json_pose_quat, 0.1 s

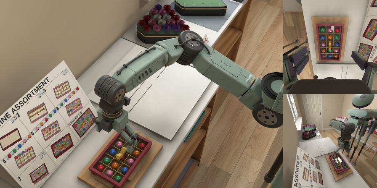R 641 364 195, 0 0 -100, 100 -2 0, 120. Base. Camera 221 900 1183, 34 -57 -75, -86 -51 0
{"arm": {"position": [0.641, 0.364, 0.195], "rotation": [0.000, -0.715, -0.700, 0.002], "gripper": 0.120}, "base": [0.000, 0.000, 0.000]}

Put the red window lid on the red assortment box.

{"done": true}
